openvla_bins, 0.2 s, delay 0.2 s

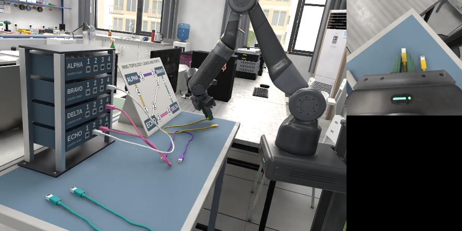R 170 5 1336, 37 73 58, 59 30 -75, 13. Camera 414, 11 -95 -29

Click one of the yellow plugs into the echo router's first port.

123 102 104 129 117 126 1
